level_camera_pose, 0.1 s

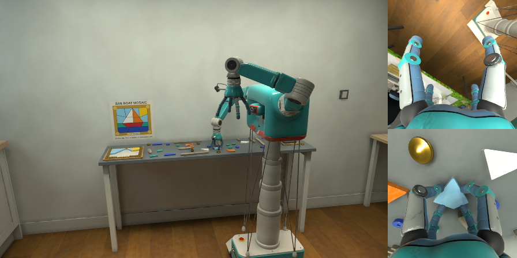R 173 725 2104, 2 100 1, -35 0 94, 45, tips 0 -29 123, 28 0 123, 0 29 123, -28 0 123. L 173 254 1202, 0 100 0, -13 0 99, 126, tips 0 73 123, 73 0 123, 0 -73 123, -73 0 123. Base. Camera 738, -1 26 97, 100 2 0
R543681776502600501465500594045t500500500i500500500m500500500r500500500 L543563551500600500487500599126t500500500i500500500m500500500r500500500 B500500500

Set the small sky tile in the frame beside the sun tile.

R543676776502600501465500594030t500512496i486500495m500486496r516500495
